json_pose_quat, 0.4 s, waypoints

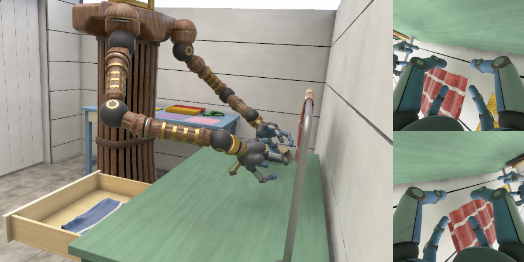R 837 -106 958, 48 79 -38, -17 52 84, 85, tips 0 -52 179, 52 0 179, 0 52 179, -52 0 179. L 767 173 956, 80 -46 -39, -10 53 -84, 85, tips 0 52 179, 52 0 179, 0 -52 179, -52 0 179. Base. Camera 1221 -1297 1343, -53 82 -22, 83 56 7
{"right": {"position": [0.837, -0.106, 0.958], "rotation": [0.261, 0.050, 0.831, 0.489], "gripper": 0.085, "thumb": [0.000, -0.052, 0.179], "index": [0.052, 0.000, 0.179], "middle": [0.000, 0.052, 0.179], "ring": [-0.052, 0.000, 0.179]}, "left": {"position": [0.767, 0.173, 0.956], "rotation": [0.372, -0.254, 0.793, -0.411], "gripper": 0.085, "thumb": [0.000, 0.052, 0.179], "index": [0.052, 0.000, 0.179], "middle": [0.000, -0.052, 0.179], "ring": [-0.052, 0.000, 0.179]}, "base": [0.000, 0.000, 0.000]}

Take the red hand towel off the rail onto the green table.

{"right": {"position": [0.888, -0.067, 0.960], "rotation": [0.262, 0.050, 0.831, 0.488], "middle": [0.000, 0.053, 0.179]}, "left": {"position": [0.831, 0.158, 0.953], "middle": [0.000, -0.053, 0.179], "ring": [-0.053, 0.000, 0.179]}}
